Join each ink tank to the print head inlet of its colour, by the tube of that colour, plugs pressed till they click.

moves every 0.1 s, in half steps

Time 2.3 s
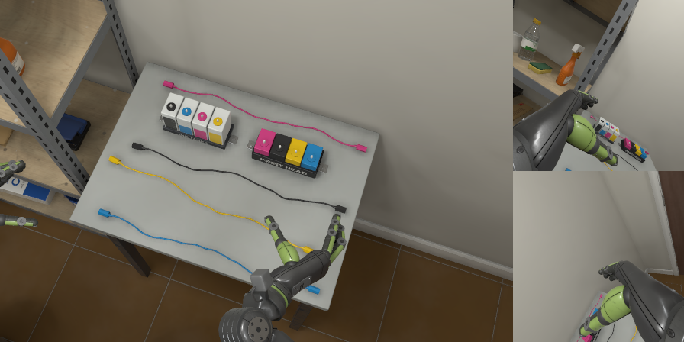C568 R523740323496534594600505502096t515488623i521606624m504606625r487607622l472604602e547766236 L392759342590529534530517406096t515512623i521394624m504394625r487393622l472396602e306808302

R499498498 L499498498
Lm500502500
Li498500500m500519499r500511501l500502501
Li496500500m500544485r500542494l502524507
Li495500500m502554462r502563467l506554496
Lm502540457r503550448l507560468
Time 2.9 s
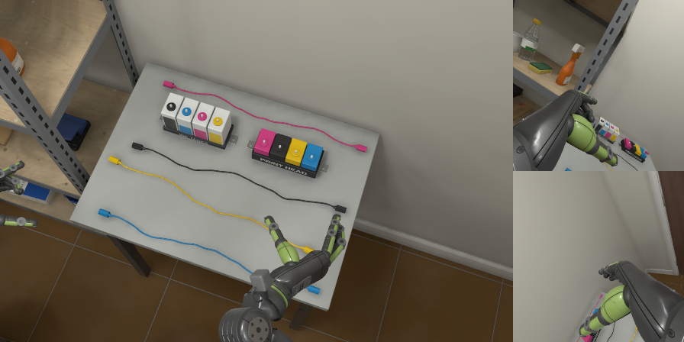C568 R523740323496534594600505502096t515488623i521606624m504606625r487607622l472604602e547766236 L392759342590529534530517406076t515512623i517395624m505448598r489451601l476439605e306808302

Li498500500m502517470l505537455
Ll501510466
Lm500501494l500500486
Lm500500495r500499495l500499494
Rm500498500
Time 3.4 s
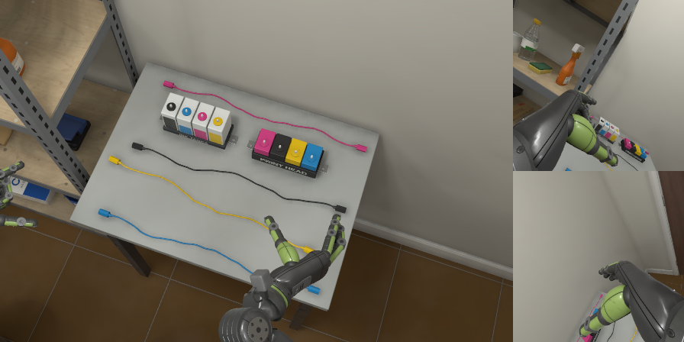C568 R523740323496534594600505502096t515488623i521606624m504606625r487607622l472604602e547766236 L392759342590529534530517406072t515512623i515395624m506457575r490460568l478461561e306808302

Ri498500500m500481499r500489501l500498501 Lr500500498
Ri496500500m500456485r500458494l502476507 Lr500500499
Ri495500500m502445462r502437467l506446496
Rm502460457r503451448l507440468
Ri498500500m502484470l505463455
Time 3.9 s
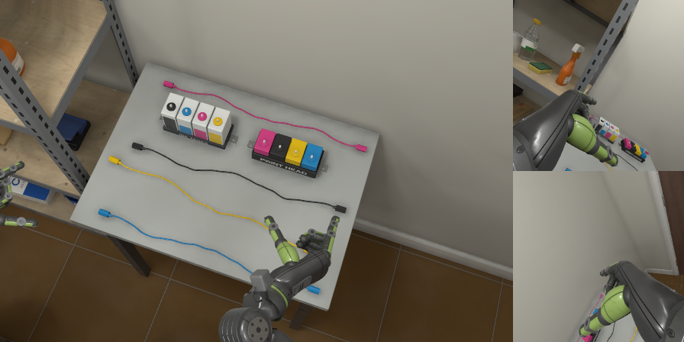C568 R523740323496534594600505502071t515488623i516604624m506545585r490540580l478541586e547766236 L392759342590529534530517406072t515512623i515394624m506457574r490460566l479461560e306808302

Rl501490466
Rm500499494l500500486
Rm500500495r500500495l500501494
B504498499
B514493495
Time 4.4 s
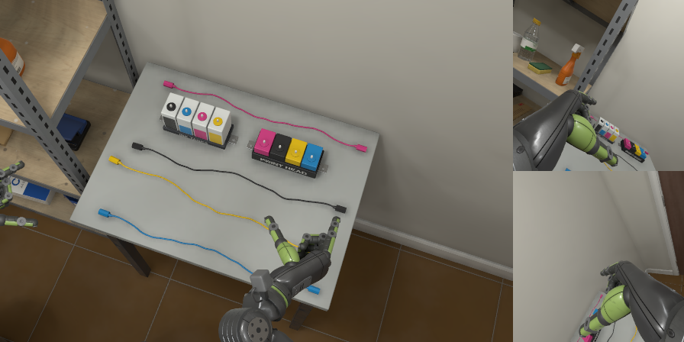C568 R524739323497534594600505502072t515488623i515605624m506544574r490540567l479539560e547766237 L393759343590528533530517406072t515512623i515394624m506457574r490460566l479461560e306808303

B527487489
B539481485
B547476482
R508504507 L508500507 B551474481
B551474480
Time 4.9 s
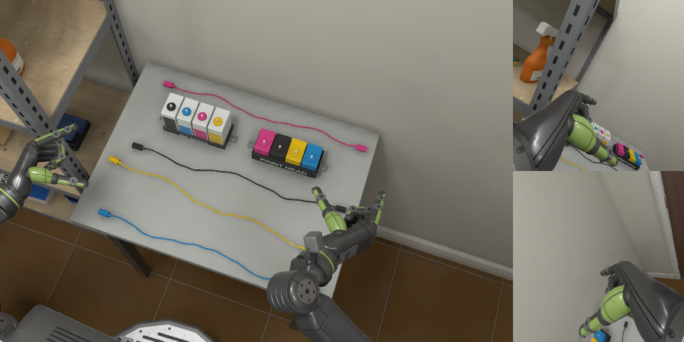C568 R548740338503534594600505495072t515488623i515606624m506544574r490540566l479539560e562766248 L418760365592529527523517404072t515512623i515394624m506457574r490460566l479461560e326808327

B547477482
B539481485
B529486489
B516492493
hold
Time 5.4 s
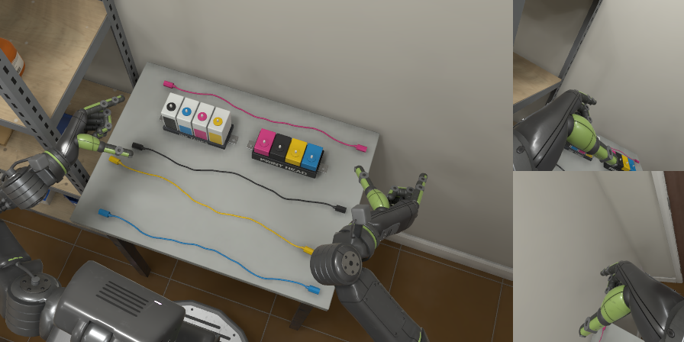C568 R565741346507534594599506491072t515488623i515606624m506544574r490540566l479539560e577766256 L436760379593529523519517403072t515512623i515394624m506457574r490460566l479461560e345808348

hold
hold
hold
hold
hold
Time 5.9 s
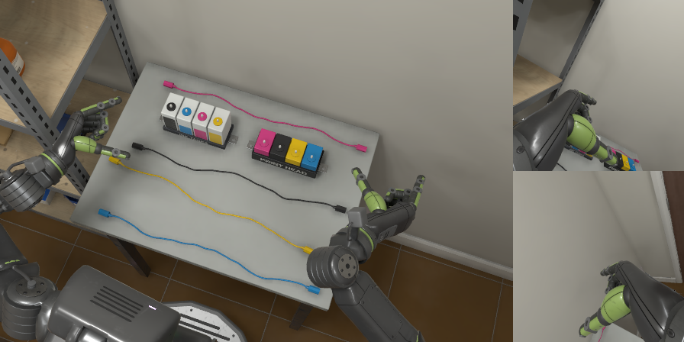C568 R563740345507534594599505491072t515488623i515606624m506544574r490540566l479539560e576766256 L435759379593529523519517403072t515512623i515394624m506457574r490460566l479461560e345808348

hold
hold
hold
R499492498 L499492498
R500482500e500484500 L500482500e500484500
